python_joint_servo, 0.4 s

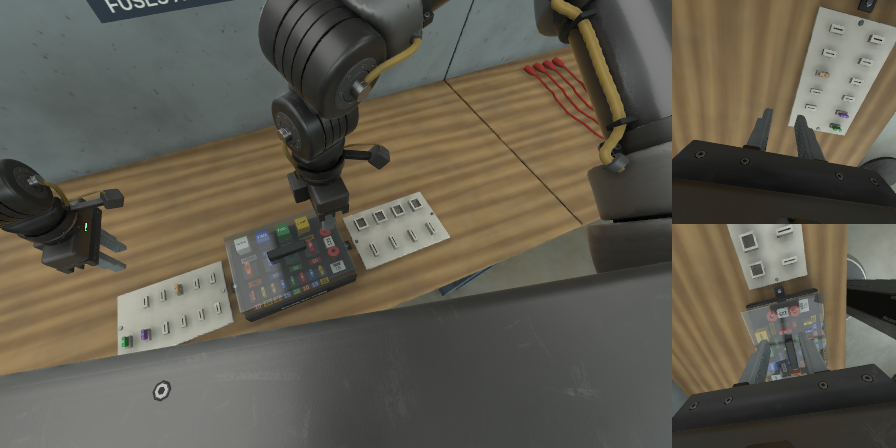R joints 113 2 -101 125 -69 13 110, 363 -28 191, 0 0 -100, -98 -22 0, 40. L joints 116 59 -129 133 -69 -1 -100, 375 379 116, 0 0 -100, -98 -19 0, 32. Torso joints 745. Base. Camera 115 -11 602, 47 -8 -88, -16 -99 0
right.servo_j([1.969, 0.041, -1.769, 2.178, -1.196, 0.222, 1.919])
right.gripper.move(0.040)
left.servo_j([2.017, 1.031, -2.248, 2.320, -1.209, -0.026, -1.744])
left.gripper.move(0.032)
torso.move(0.745)
base.move(0.000, 0.000, 0.000)

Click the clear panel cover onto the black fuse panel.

right.servo_j([1.980, 0.118, -1.774, 2.219, -1.206, 0.234, 1.881])
left.servo_j([2.016, 1.030, -2.248, 2.319, -1.209, -0.025, -1.743])
